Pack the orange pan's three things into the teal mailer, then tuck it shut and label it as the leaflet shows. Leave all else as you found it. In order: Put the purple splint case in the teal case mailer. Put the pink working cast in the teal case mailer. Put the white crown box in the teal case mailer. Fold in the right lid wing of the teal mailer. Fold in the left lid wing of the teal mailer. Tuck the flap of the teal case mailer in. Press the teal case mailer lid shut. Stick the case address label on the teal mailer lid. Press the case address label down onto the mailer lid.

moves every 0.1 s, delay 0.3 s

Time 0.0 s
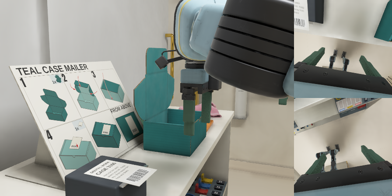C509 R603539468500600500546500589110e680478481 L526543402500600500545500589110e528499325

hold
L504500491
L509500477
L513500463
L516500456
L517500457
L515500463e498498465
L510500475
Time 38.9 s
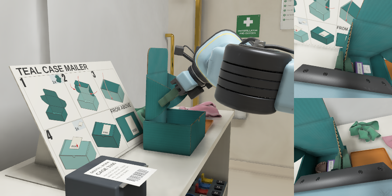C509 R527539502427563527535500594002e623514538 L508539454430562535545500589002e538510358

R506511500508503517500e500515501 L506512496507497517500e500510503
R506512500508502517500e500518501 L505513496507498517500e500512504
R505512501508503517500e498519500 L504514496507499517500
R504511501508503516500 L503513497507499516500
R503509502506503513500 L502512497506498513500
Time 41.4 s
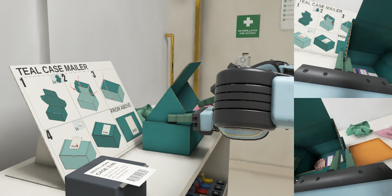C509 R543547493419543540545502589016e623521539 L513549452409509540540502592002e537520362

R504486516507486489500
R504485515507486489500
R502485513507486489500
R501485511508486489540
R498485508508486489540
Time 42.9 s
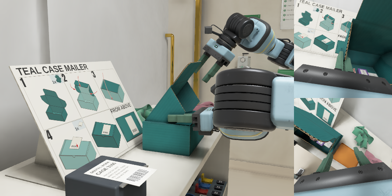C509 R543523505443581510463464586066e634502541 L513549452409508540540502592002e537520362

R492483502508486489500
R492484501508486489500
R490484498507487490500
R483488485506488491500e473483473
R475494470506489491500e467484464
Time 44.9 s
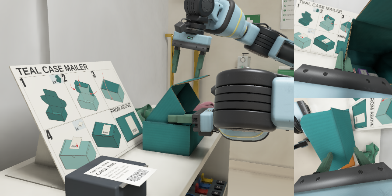C509 R527520480484598507411482542066e600492510 L514549452409507540540502592002e537521362

R491518504498500495500
R493512503
hold
hold
R499502501500500500500
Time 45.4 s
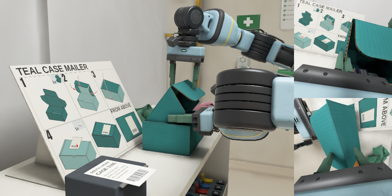C509 R525531481495600502409495542064e596496508 L513549452409508540540502592002e537521362

hold
hold
R500503500499499499492
R501504499499497497482
R500504499501497502500
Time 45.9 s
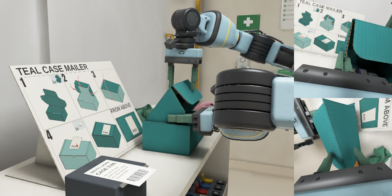C509 R525532481497600502409496542063e595497508 L513549452409508540540502592002e537521362

R499503500503499508490
R498504501504500510500 L501500500500501499500
R497504501504500510493
R496504501504500510500 L500500500
R497504501504500509500 L500500500500500499514
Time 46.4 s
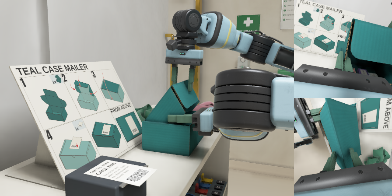C509 R525533481495600502408495539042e596498510 L513549452409508540540502592002e537521362

R498503501503500506500
hold
hold
R498502501500500500503 L502500499499500499500
L515498493497500495500e500491498
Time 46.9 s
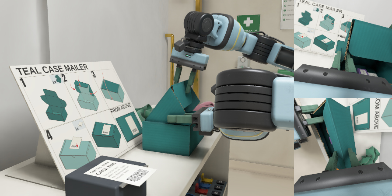C509 R524534481478597509411476538033e600498514 L514549452409508540540501591015e537521362

R499503500500500501497 L528496486495500491500e500487495
R503506499503500506500 L530495481491501491500
R506511498505500511500 L523495479487502494500
R509514497506500515500e516501518 L511498480484503500500
R509516498507500517500 L500500482483505505500
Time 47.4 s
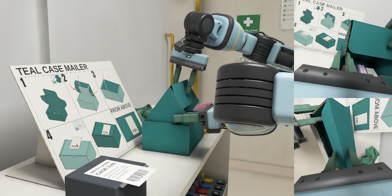C509 R524534481477597510411475538036e600498515 L520548449410517540541502591016e537518360

R507517498507500517500 L494501483483506506500e501482481
R507517498506500515505 L493500482483506506500e503481482
R507517497505500512500 L494500482483505507500e502483481
R507516497503500507515 L493501479483505507516e503484479
R508512497498500496500 L491503473483506506500e505484472
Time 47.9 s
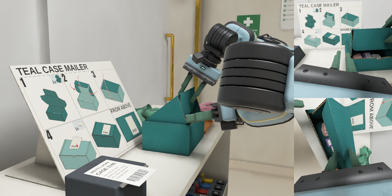C509 R528539480455587519420451534035e608499523 L525547440412527540546524585016e537509352

R508507497495500487515 L489504466483506506500
R509505496493500482500 L488505460483506507500
R510505495493500482509 L487505458483505507500
R511509495494500485500 L487505457483505506500e512505447
R510513496496500490500 L487506457483506506500e515519441
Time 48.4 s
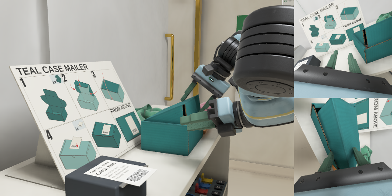C509 R533547478450584521423445533067e609502525 L521548425413529541550558565032e539501338

R507517497498500494500 L487507456483506507500e520523439
R504518498e499507502 L487506456483506507500e526525443
R502517500e500506502 L487505457483506507500e531527443
R501514500e500505502 L486504455483505507500e536523448
R501511500e500505501 L487506455483505507500e538522454
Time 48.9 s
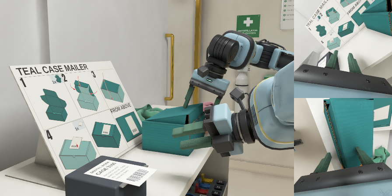C509 R537551476469594513413466537076e607504524 L515551404414531541547579540032e547506309

L487505457483506507500e542519458
L487506457483506506500e541519464
L488505461485505506500e539517472
L491503472489504505500
L495501485494502503500
